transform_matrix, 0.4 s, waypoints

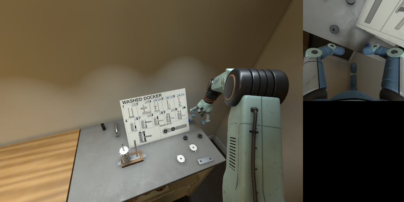R 463 -284 950, 0 12 -99, 100 -7 -1, 48, tips 0 -31 133, 28 16 133, -28 16 133. Base. Camera 54 184 1534, 74 -24 -63, -30 -95 0
matrix: 0.074 0.997 0.003 0.463 0.990 -0.074 0.124 -0.284 0.124 -0.006 -0.992 0.950; gripper: 0.048; thumb: 0.000 -0.031 0.133; index: 0.028 0.016 0.133; middle: -0.028 0.016 0.133
base: 0.000 0.000 0.000

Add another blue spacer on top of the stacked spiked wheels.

matrix: 0.043 0.999 -0.002 0.502 0.992 -0.043 0.116 -0.289 0.116 -0.007 -0.993 0.917; thumb: 0.000 -0.032 0.133; index: 0.028 0.015 0.132
